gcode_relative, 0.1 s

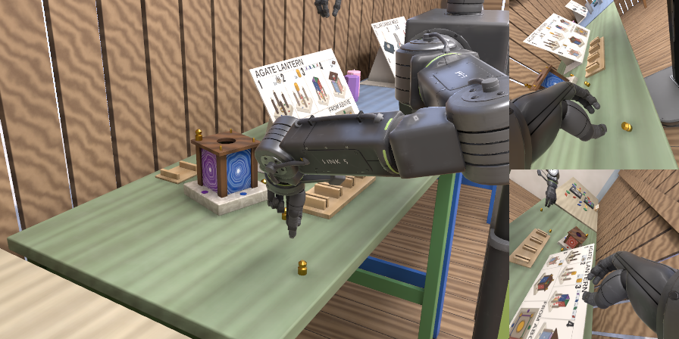R 422 -318 383, 0 0 -100, 45 89 0, 21, tips 12 23 104, 20 56 105, 6 56 105, -8 33 55, -18 33 50. L 246 330 85, 1 0 -100, -36 93 0, 27, tips 12 -19 104, 20 -59 105, 5 -59 105, -8 -34 55, -18 -33 50. Base. Camera -65 1072 502, 43 -83 -36, -89 -46 -1

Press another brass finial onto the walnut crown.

T1 G91 G1 X-0.6 Y-0.1 Z0.1 A0.0 B0.0 C0.0 S20.8
T2 G91 G1 X-2.1 Y0.2 Z-7.2 A0.0 B0.0 C0.0 S27.4
